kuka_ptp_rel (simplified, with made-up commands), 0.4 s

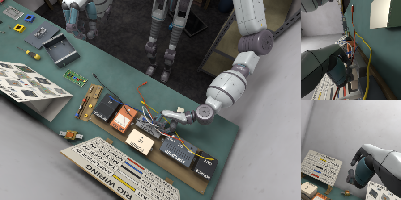R joints 44 20 -16 134 11 -77 37, 682 -99 1235, 61 30 -73, 78 -5 63, 5, tips 24 40 133, 26 77 135, 9 54 93. L joints 50 45 -44 77 124 -42 -146, 817 251 869, 82 -30 -49, 30 95 -9, 0, tips 22 -47 132, 27 -70 135, 9 -56 80. Torso joints 528. Base. Camera 932 239 1650, -31 -11 -94, -40 92 3

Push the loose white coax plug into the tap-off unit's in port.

R: PTP_REL {A1 -0.16, A2 0.10, A3 0.14, A4 0.21, A5 0.10, A6 -0.01, A7 0.03}
R: GRIP(5.1)
L: PTP_REL {A1 -0.11, A2 0.13, A3 -0.03, A4 0.33, A5 -0.09, A6 0.19, A7 0.14}
L: GRIP(7.0)
L: SET_thumb({thumb_x -1.0, thumb_y 17.1, thumb_z 5.2})
L: SET_index({index_x -3.4, index_y -18.1, index_z 5.9})
L: SET_middle({middle_x 0.0, middle_y 0.9, middle_z 11.5})
